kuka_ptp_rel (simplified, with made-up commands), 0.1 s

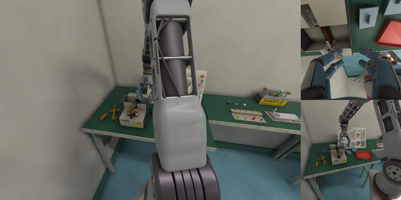R joints 43 32 100 7 68 107, 656 -304 968, -17 32 -93, -90 -44 1, 41, tips 18 -29 147, 18 28 147, -18 28 147, -18 -28 147. Torso joints 403. Base. Head -50 37. Camera 270 123 1388, 51 -62 -60, -77 -64 0

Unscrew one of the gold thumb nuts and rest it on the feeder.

PTP_REL {A1 -1.44, A2 -1.81, A3 3.34, A4 3.93, A5 -4.67, A6 9.76}
GRIP(40.8)
